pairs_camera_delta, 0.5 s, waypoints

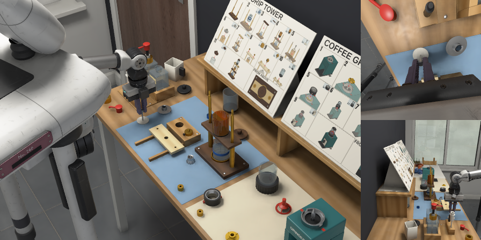R -142 -38 2099, 5 78 63, 85 -37 39, 12. Camera 1329, -5 -78 -62

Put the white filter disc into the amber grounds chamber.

position x=+83 y=-35 z=-157 rotation rx=-0.3 ry=+0.2 rz=+0.4 grip=-11
